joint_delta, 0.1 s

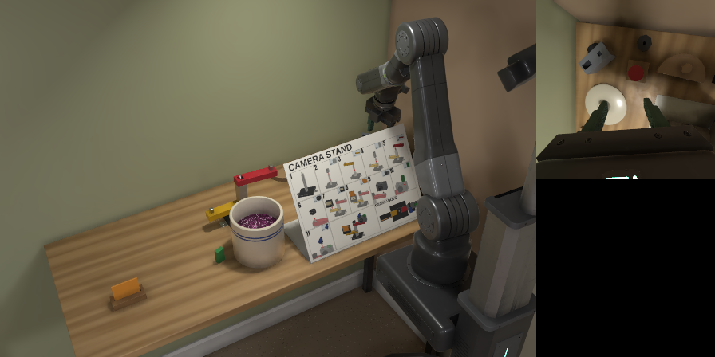R joints 7 37 87 -1 46 66, 577 -132 160, 17 -3 -98, -94 -31 -15, 63. Torso joints 515. Base. Camera -786 801 1191, 75 -29 -60, -39 -92 -5

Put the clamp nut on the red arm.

R546527481469498456500 B500500500
